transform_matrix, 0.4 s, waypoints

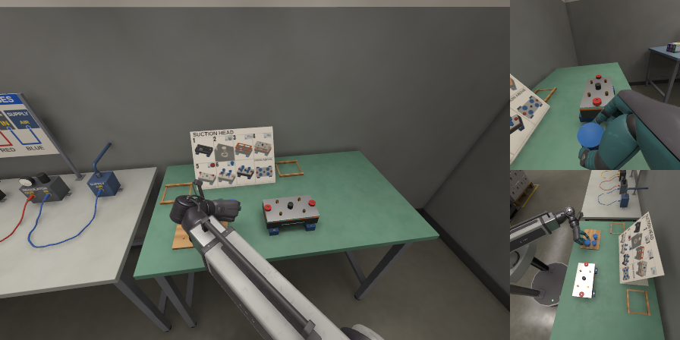R 582 200 996, 69 -14 -71, -21 -98 0, 19, tips 15 18 122, 15 69 123, 7 35 84, -8 31 76, -18 32 68. Base. Camera 39 164 1612, 77 -7 -63, -9 -100 0
matrix: 0.696 -0.209 0.687 0.582 -0.151 -0.978 -0.145 0.200 0.702 -0.003 -0.712 0.996; gripper: 0.019; thumb: 0.015 0.018 0.122; index: 0.015 0.069 0.123; middle: 0.007 0.035 0.084; ring: -0.008 0.031 0.076; little: -0.018 0.032 0.068
base: 0.000 0.000 0.000

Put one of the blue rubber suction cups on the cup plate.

matrix: 0.658 -0.375 0.653 0.615 -0.264 -0.927 -0.266 0.057 0.705 0.003 -0.709 1.000; gripper: 0.016; thumb: 0.015 0.020 0.121; index: 0.015 0.067 0.123; ring: -0.008 0.030 0.076; little: -0.017 0.032 0.069
